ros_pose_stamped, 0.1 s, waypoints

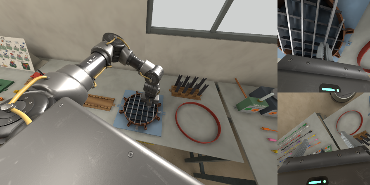R 418 -476 460, 0 0 -100, 0 100 0, 110. L 446 146 79, 0 0 -100, 32 -95 0, 5. Base. Head 30 53. Camera 115 37 692, 52 30 -80, 50 -87 0
right_pose: {position: {x: 0.4183, y: -0.4764, z: 0.4603}, orientation: {x: 0.000, y: 1.000, z: 0.000, w: 0.000}}
right_gripper: {position: 0.1100}
left_pose: {position: {x: 0.4463, y: 0.1458, z: 0.0795}, orientation: {x: 0.987, y: 0.163, z: 0.000, w: 0.002}}
left_gripper: {position: 0.0046}
base: {forward: 0.0000, left: 0.0000, turn_left: 0.000}
head: {pan: 0.524, tilt: 0.925}

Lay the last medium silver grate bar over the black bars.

right_pose: {position: {x: 0.4182, y: -0.4755, z: 0.4606}, orientation: {x: 0.000, y: 1.000, z: 0.000, w: 0.000}}
left_pose: {position: {x: 0.4464, y: 0.1458, z: 0.0703}, orientation: {x: 0.986, y: 0.168, z: -0.002, w: 0.001}}
left_gripper: {position: 0.0005}
head: {pan: 0.517, tilt: 0.923}
